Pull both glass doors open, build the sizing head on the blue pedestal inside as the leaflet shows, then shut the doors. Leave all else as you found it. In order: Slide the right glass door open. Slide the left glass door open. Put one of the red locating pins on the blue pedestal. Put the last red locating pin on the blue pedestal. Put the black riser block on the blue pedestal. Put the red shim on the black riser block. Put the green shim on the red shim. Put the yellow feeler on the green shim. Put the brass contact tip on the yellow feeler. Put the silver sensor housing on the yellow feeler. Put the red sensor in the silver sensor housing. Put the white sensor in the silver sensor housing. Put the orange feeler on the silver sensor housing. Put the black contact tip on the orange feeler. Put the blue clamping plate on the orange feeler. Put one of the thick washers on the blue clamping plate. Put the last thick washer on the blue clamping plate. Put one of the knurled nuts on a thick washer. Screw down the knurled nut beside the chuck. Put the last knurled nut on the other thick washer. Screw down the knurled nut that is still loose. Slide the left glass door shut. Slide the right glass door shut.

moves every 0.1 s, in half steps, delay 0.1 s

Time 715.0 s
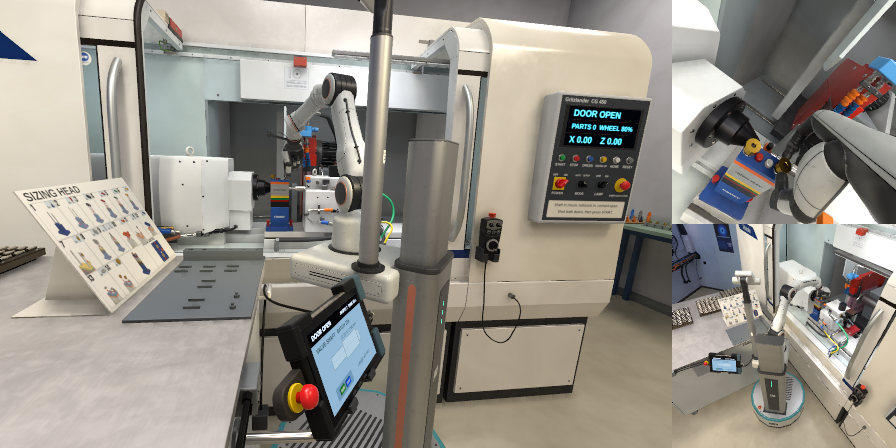C512 R441531661497600504483496598013t523541655i525587658m509563598r486559587l470558579e502449537

Rt491500500i508500500
Rt486504500i512496500
Rt487506500i512494500
Rt493506499i506494499
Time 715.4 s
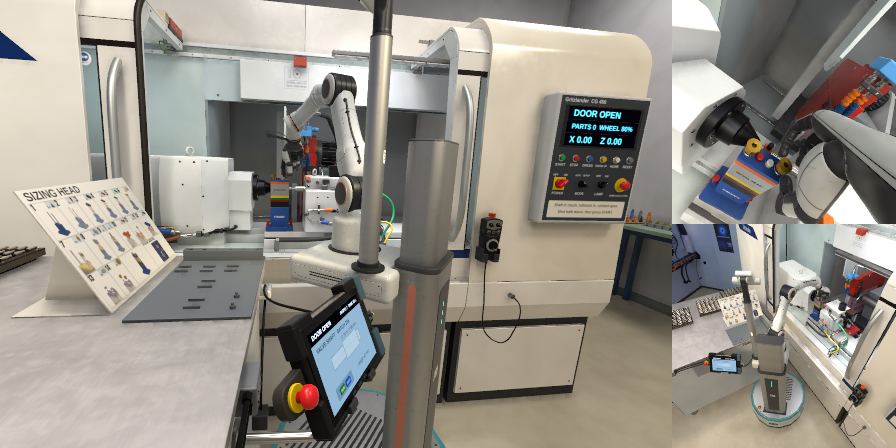C512 R441531661497600504483496598012t511542655i536587658m509563598r486559587l470558579e502449536

Rt501507499i500493498
Rt506509499i496492498
Rt506509499i495492498
Rt506506499i495494498
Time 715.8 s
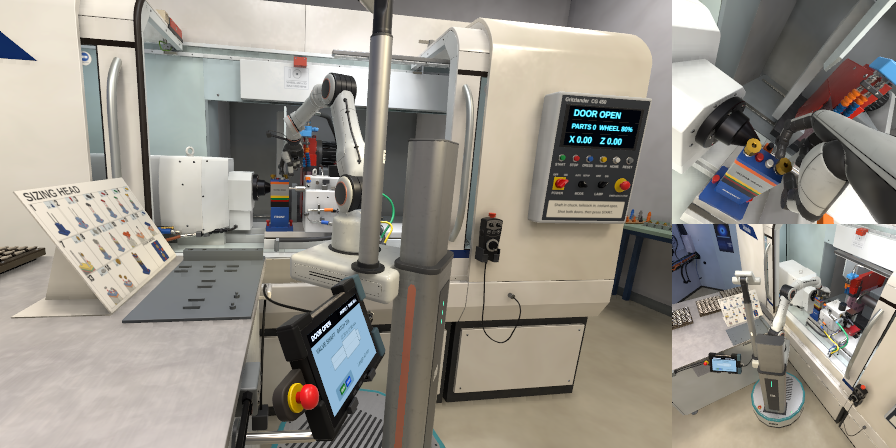C512 R441531661497600504483496598002t509548655i539580657m509563598r486559587l470558579e502449536

Rt507505498
Rt508504498i495495497
Rt509504497i494495496
Rt510504497i493495496
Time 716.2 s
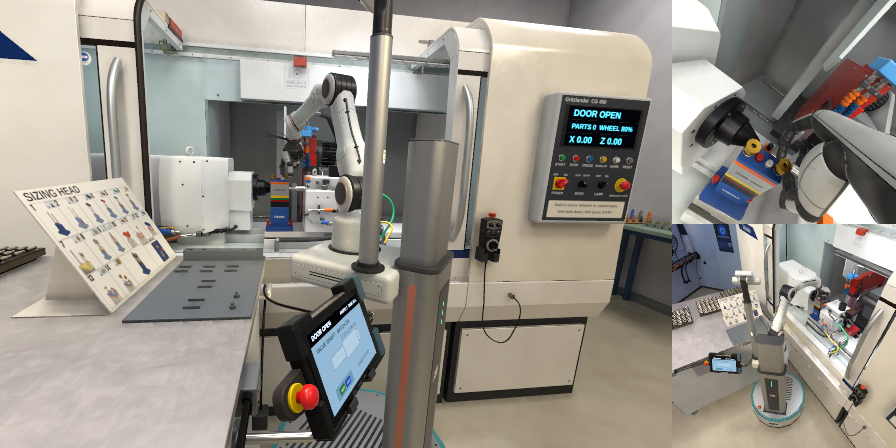C512 R441531661497600504483495598004t512547655i536582658m509563598r486559587l470558579e502449536

Rt511505497i494495496
Rt510506497i495494496
Rt508507497i496493497
Ri498493497
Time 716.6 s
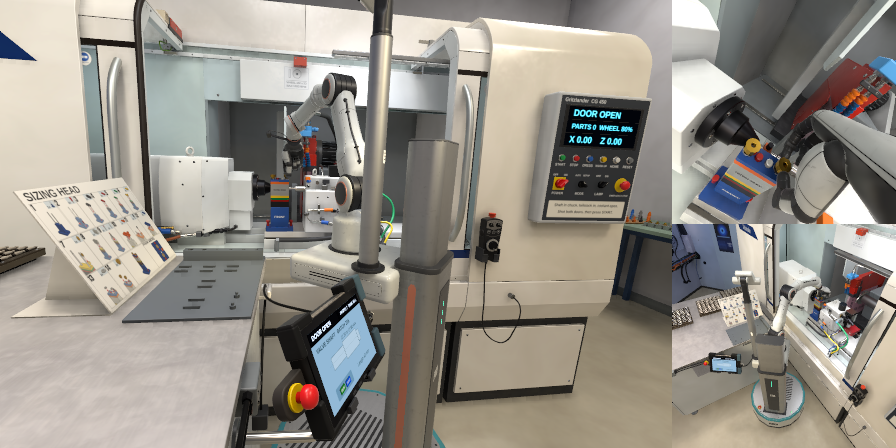C512 R441531661497600504483496598009t521544655i527585658m509563598r486559587l470558579e502449537

Rt501498500i499502500
Rt500495500i500504500
Rt499496500i502504500
R501498497t494498500i507501500
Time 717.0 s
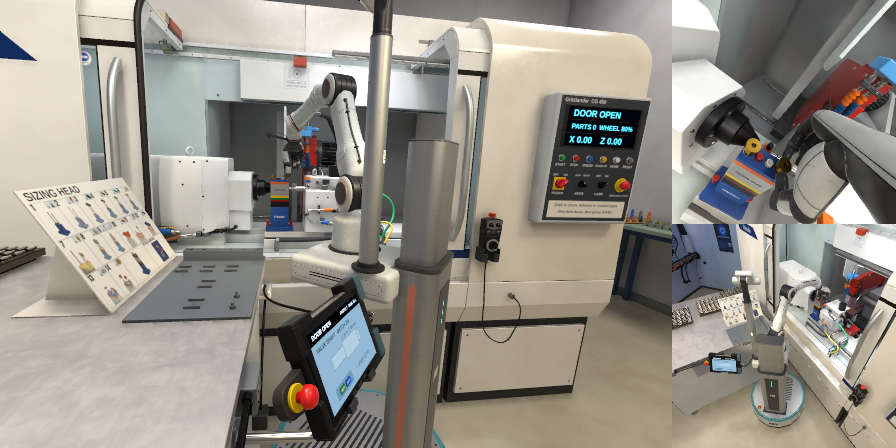C512 R441531661497600504483496598013t523541655i525588658m509563598r486559587l470558579e502449537

Rt488502500i511498500
Rt486506500i513495500
Rt491507500i509494500
Rt498507500i502493499
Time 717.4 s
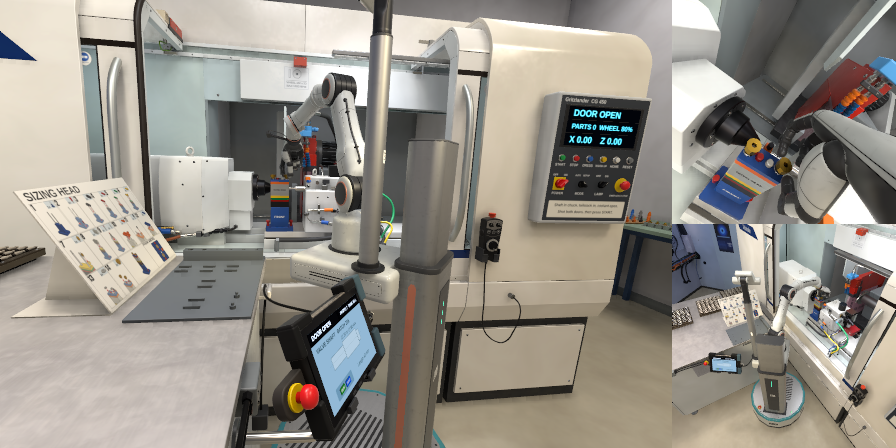C512 R441531661497600504483496598012t511542655i537587658m509563598r486559587l470558579e502449536

Rt504508499i496492498
Rt506509498i494491497
Rt506506498i495493497
Rt506505498i496494497
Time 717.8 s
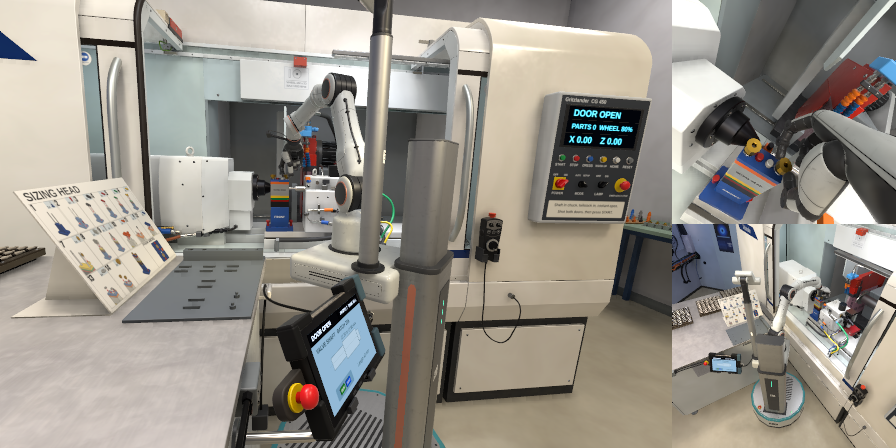C512 R441531661497600504483496598001t510549655i538580658m509563598r486559587l470558579e502449536

Rt507504498i495495497
Rt509504498i495495497
Rt510504498i494495497
Rt510505497i494495496
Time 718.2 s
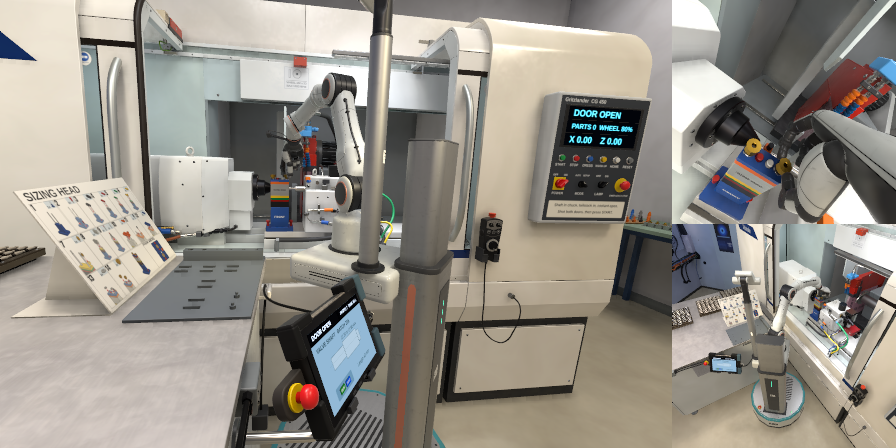C512 R441531661497600504483495598005t513546656i534582658m509563598r486559587l470558579e502449536

Rt510506497i494494496
Rt509507497i495494496
hold
Rt503499499i498500499
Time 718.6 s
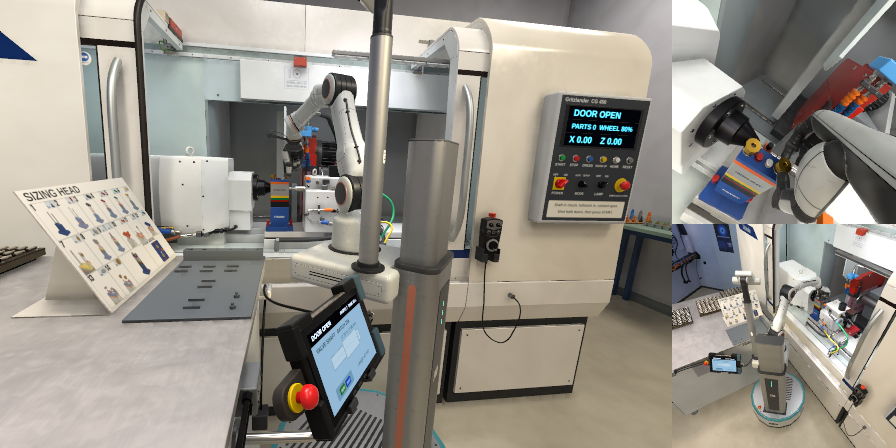C512 R441531661497600504483496598010t522543656i526586658m509563598r486559587l470558579e502449537

Rt501496499i500503499
Rt501496500i501504500
R501498497t496497500i504502500
Rt490501500i509499500
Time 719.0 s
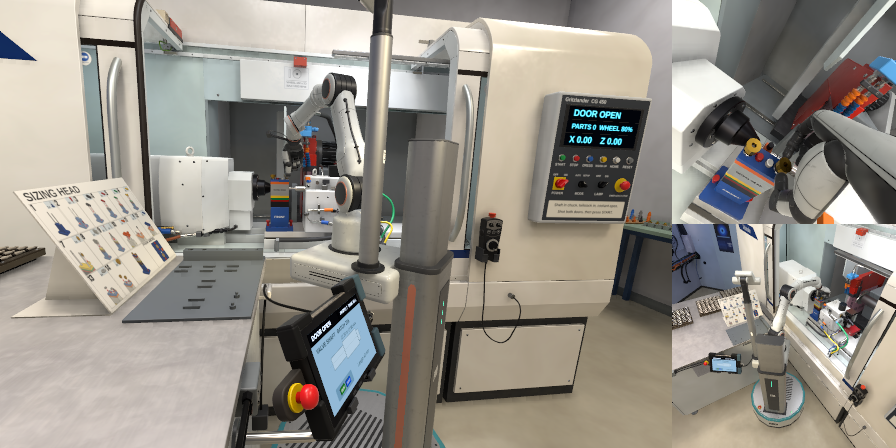C512 R441531661497600504483496598015t523539655i526589658m509563598r486559587l470558579e502449537

Rt486505500i513495500
Rt488506500i512494500
Rt495507500i505494500
Rt502508499i498493498
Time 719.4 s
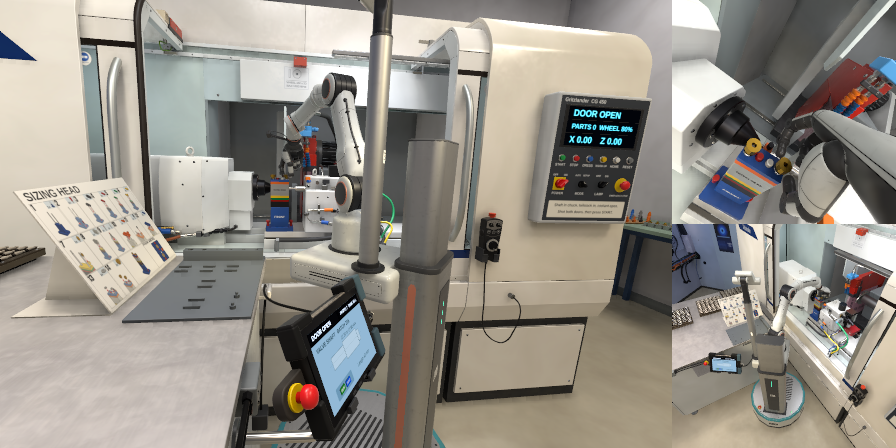C512 R441531661497600504483496598009t509543655i539585658m509563598r486559587l470558579e502449537

Rt506509498i495491497
Rt507506499i495493498
hold
Rt507504498i495495497
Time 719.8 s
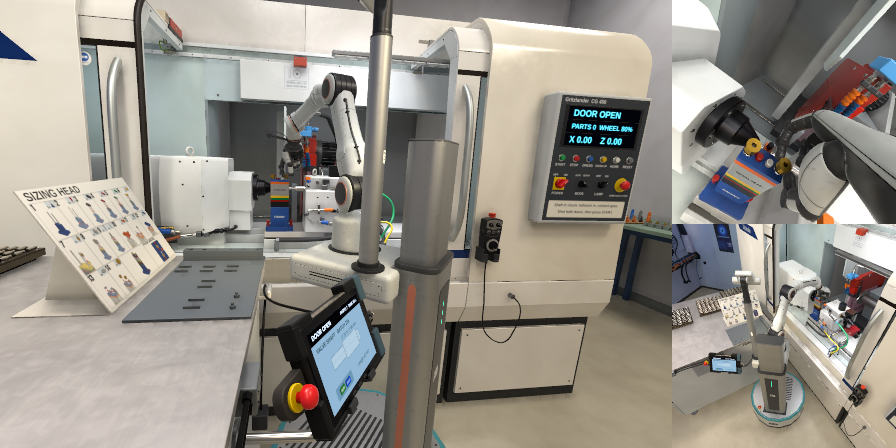C512 R441531661497600504483495598001t510549655i538580658m509563598r486559587l470558579e502449537

Rt508504498i495495497
Rt509504497i494495496
Rt510504497i494495496
Rt510505497i494495496
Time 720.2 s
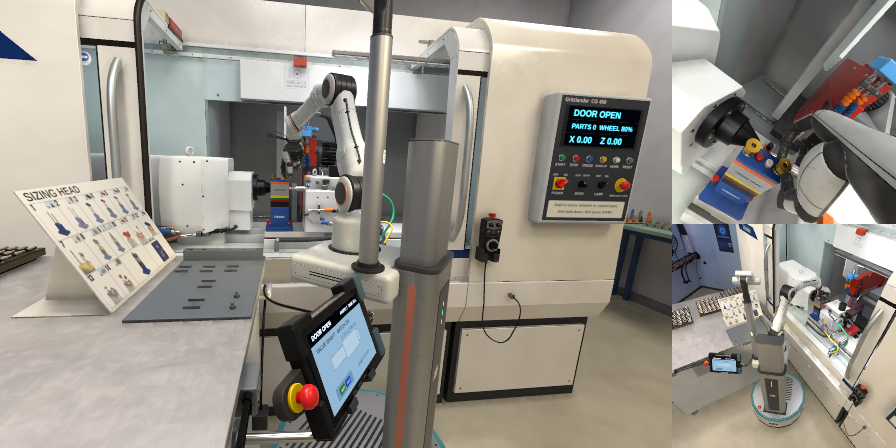C512 R441531661497600504483496598006t515546655i533583658m509563598r486559587l470558579e502449537

Rt509506497i495494496
Rt507507497i496493497
Rt503500500i497500500
Rt502497500i499503500
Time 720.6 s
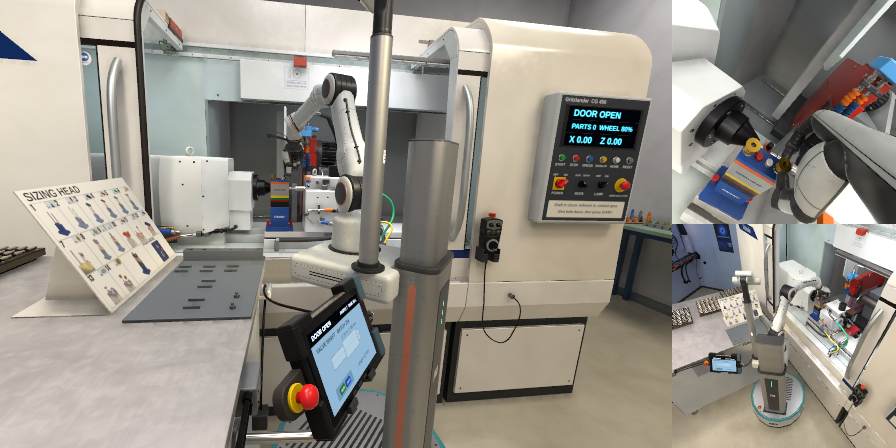C512 R441531661497600504483496598010t522543655i526585658m509563598r486559587l470558579e502449537

Rt501496499i500504499
Rt499497499i503503499
Rt492499500i507500500
Rt487503500i512497500
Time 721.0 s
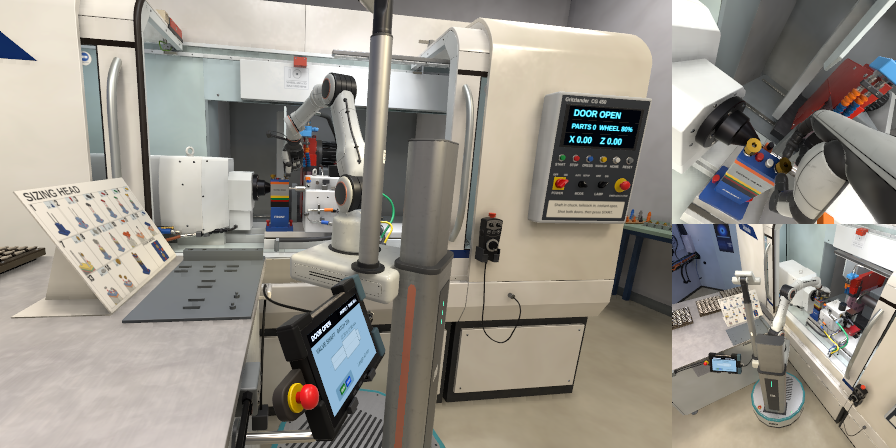C512 R441531661497600504483496598016t522539655i527589657m509563598r486559587l470558579e502449536

Rt486506500i512494500
Rt492507500i508494500
Rt500507500i501493499
Rt505509499i496492498
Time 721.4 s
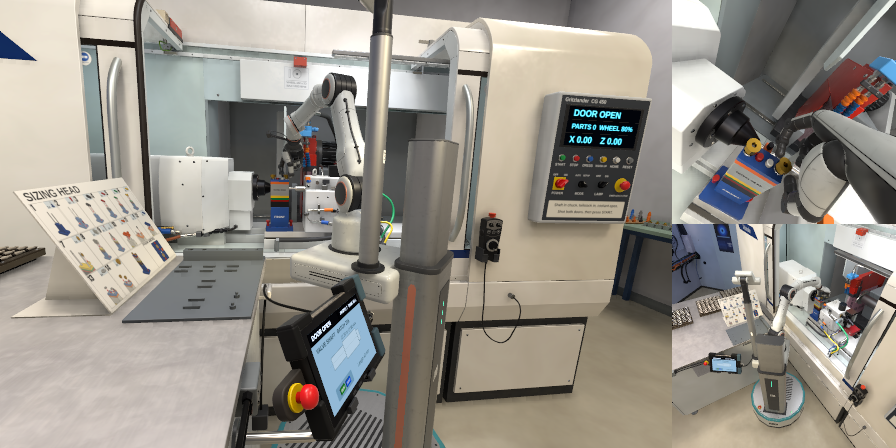C512 R441531661497600504483496598006t507546655i541583658m509563598r486559587l470558579e502449537

Rt506509498i494491497
Rt506506499i495494498
Rt507505498i495494497
Rt508504498i495495497
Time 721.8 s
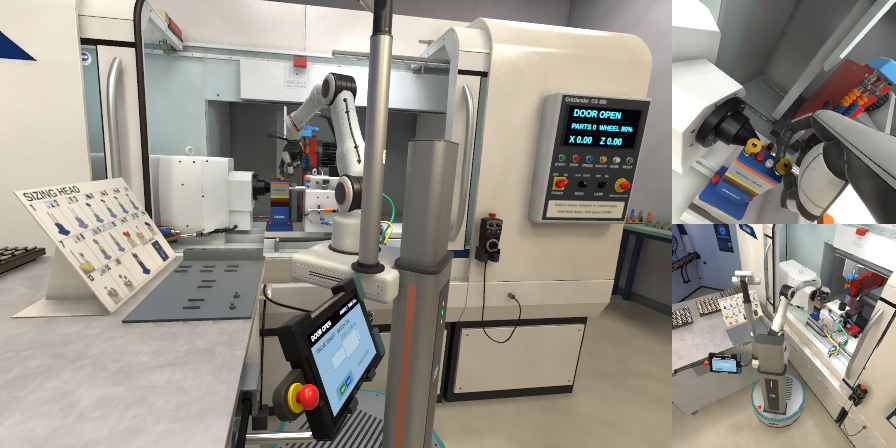C512 R441531661497600504483495598002t510548656i538581658m509563598r486559587l470558579e502449537

Rt509504497i495495496
Rt509504497i494495496
Rt510505497i494495496
Rt509506497i494494496
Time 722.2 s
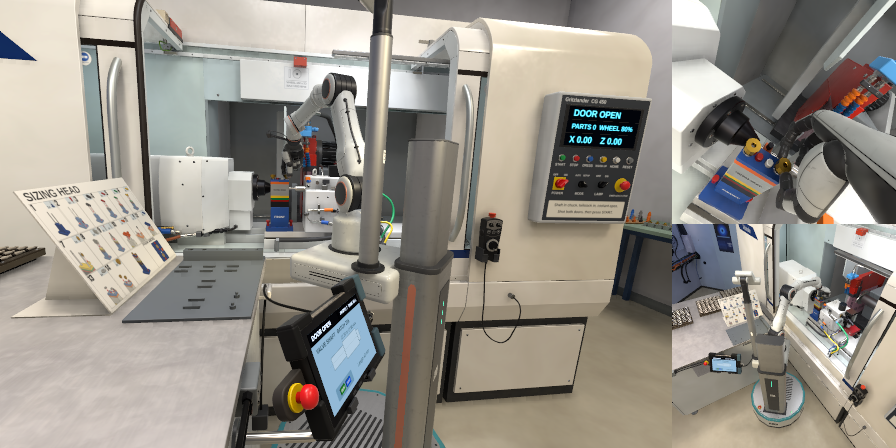C512 R441531661497600504483496598007t516545655i532584658m509563598r486559587l470558579e502449537

Rt508507498i495493497
Rt506507497
Rt502498500i499501500
Rt500496499i500504499
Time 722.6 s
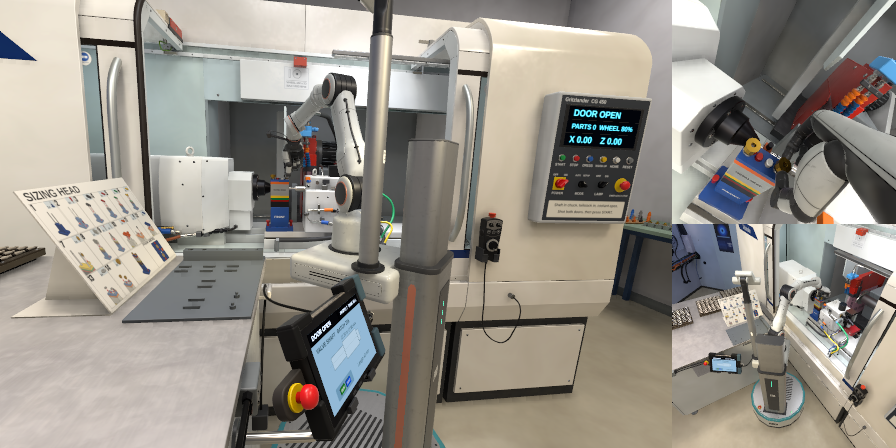C512 R441531661497600504483496598009t523543656i525585658m509563598r486559587l470558579e502449537

Rt499496499i501504499
Rt495498500i505502500
Rt490501500i511498500
Rt486505500i513495500
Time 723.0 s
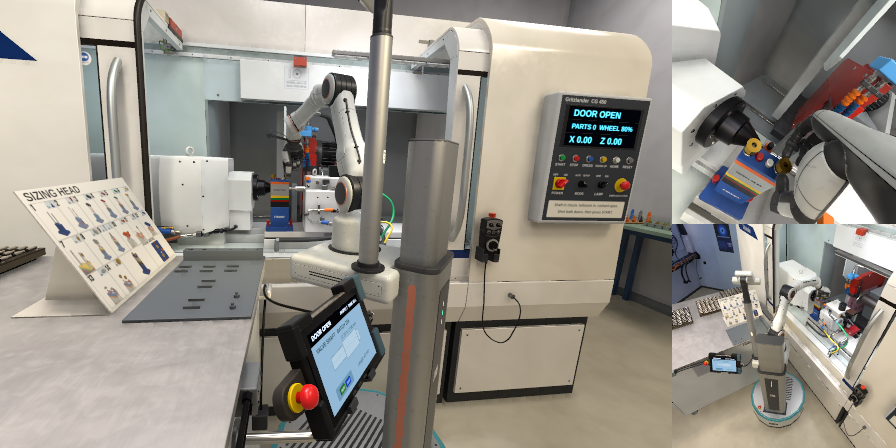C512 R441531661497600504483496598015t521539655i527589657m509563598r486559587l470558579e502449537

Rt489507500i510494500
Rt496507500i503494500
Rt503508499i498492498
Rt506509498i495491497
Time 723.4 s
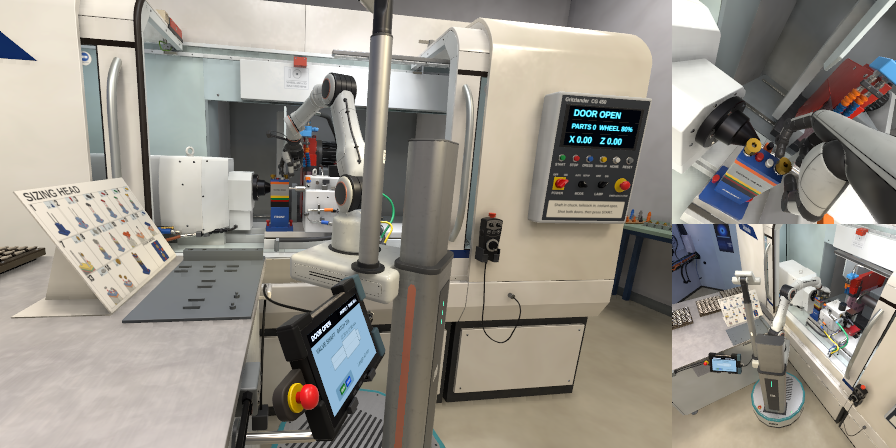C512 R441531661497600504483496598004t508547655i540582658m509563598r486559587l470558579e502449537

Rt507506499i495493497
hold
Rt507504498i495495497
Rt508504498i494495497
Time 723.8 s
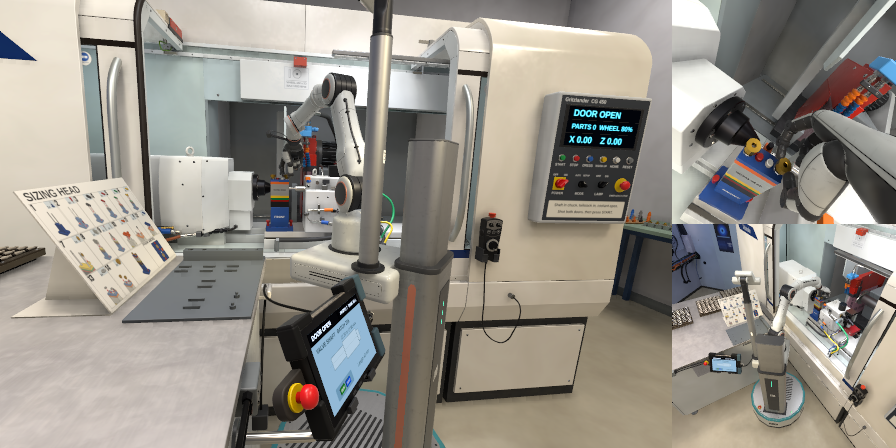C512 R441531661497600504483496598002t510549655i538581658m509563598r486559587l470558579e502449537

Rt510504498i494495497
Rt510504497i493495496
Rt510505497i494494496
Rt509506497i495493496
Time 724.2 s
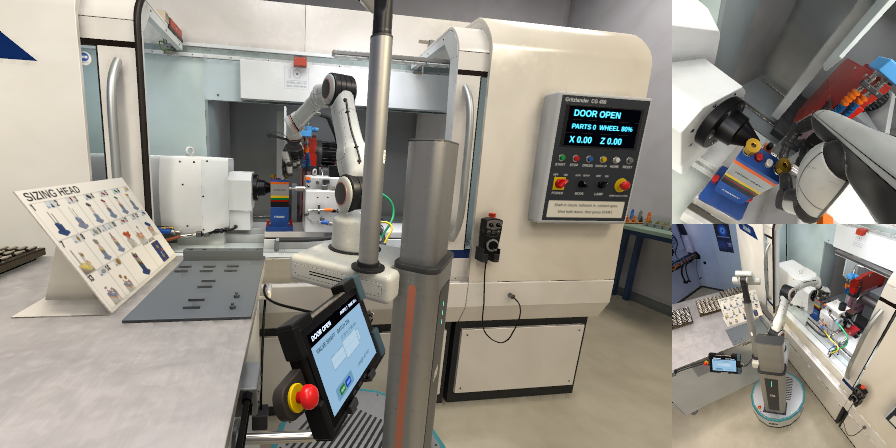C512 R441531661497600504483496598008t517544655i530585658m509563598r486559587l470558579e502449537

Rt508507497
Rt503499500i498500500
Rt501497500i499503500
Rt500496500i500504500
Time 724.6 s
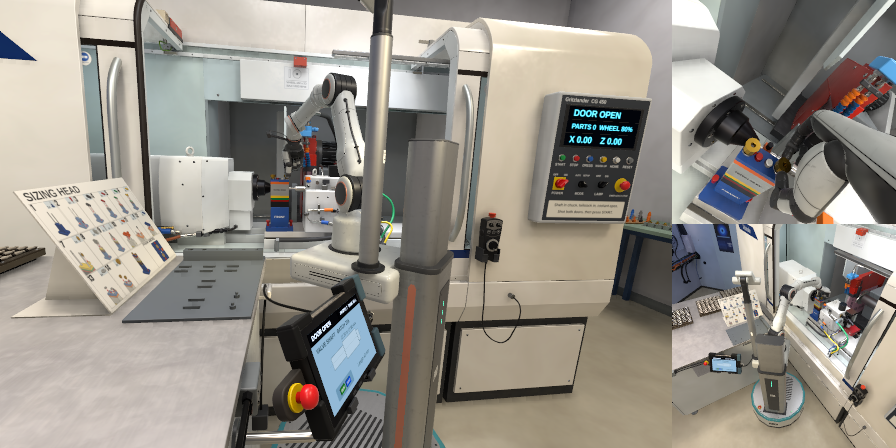C512 R441531661497600504483496598011t523542655i525586658m509563598r486559587l470558579e502449537

Rt497497499i503503499
Rt492500500i509500500
Rt487504500i513496500
Rt487506500i512494500
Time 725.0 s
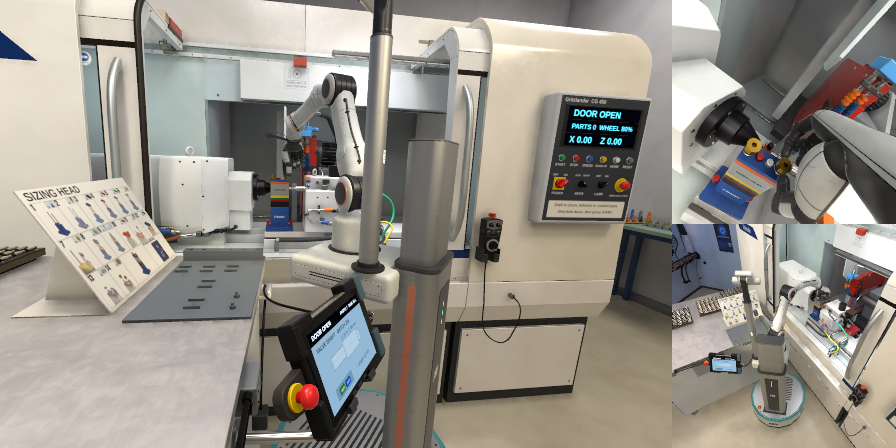C512 R441531661497600504483496598016t519539655i529589658m509563598r486559587l470558579e502449537

Rt493506500i506494499
Rt500507499i499493498
Rt505509499i495491498
Rt506509498i495492497
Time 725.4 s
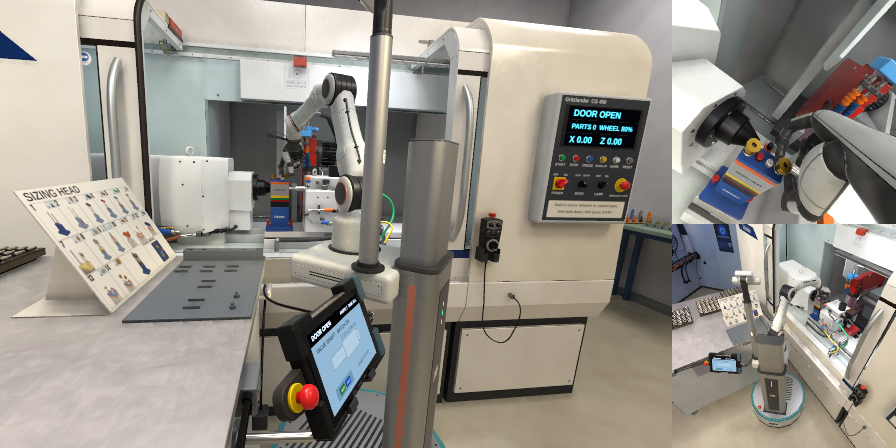C512 R441531661497600504483496598003t509548655i539581657m509563598r486559587l470558579e502449537

Rt507505499i496494498
Ri496495497
Rt508504498i495495497
R501500497t509504498i494495497
